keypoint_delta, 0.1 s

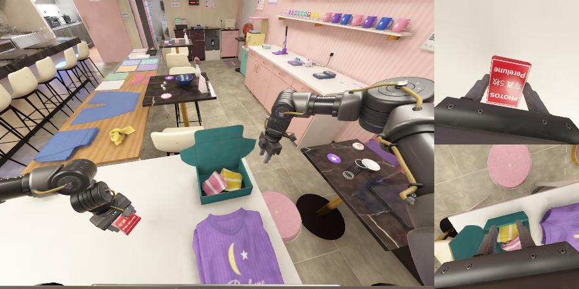R 225 535 449, -5 100 -1, 18 0 -98, 40. L -373 628 199, 2 100 0, -48 1 -88, 70. Base. Head 0 45. Camera 756, 0 71 71, 100 0 0

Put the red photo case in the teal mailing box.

R500500500 L545492536516501499487500502 B500500500 E500500
